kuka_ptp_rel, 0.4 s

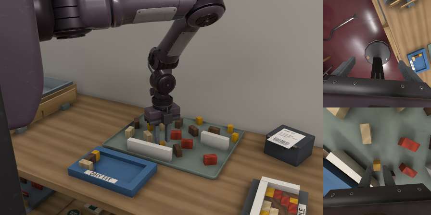R joints 76 103 -117 99 -49 -3 -90, 235 -553 908, -1 0 -100, -10 -100 0, 27. L joints 161 11 -133 120 -34 49 -163, 373 41 1257, 0 0 -100, 0 -100 0, 110. Torso joints 876. Base. Camera -606 -36 1470, 78 -48 -41, -52 -86 1

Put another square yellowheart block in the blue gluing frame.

R: PTP_REL {A1 -1.01, A2 -2.01, A3 -1.78, A4 -1.55, A5 2.91, A6 0.43, A7 0.58}
L: PTP_REL {A1 0.12, A2 0.14, A3 0.04, A4 0.20, A5 -0.01, A6 -0.04, A7 0.05}
